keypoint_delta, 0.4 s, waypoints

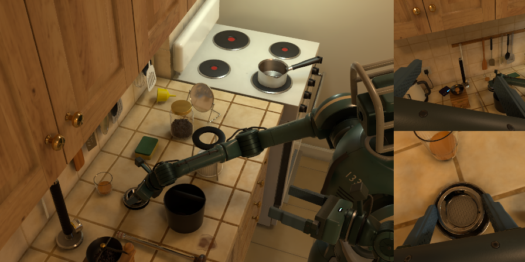R -213 1296 1099, -55 79 28, 43 -1 90, 69. L 179 760 625, -86 7 50, 49 39 78, 110. Base. Camera 1329, 0 67 74, 100 0 0

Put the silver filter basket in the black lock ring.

R500500501483500464517502532 L500500500 B500500500
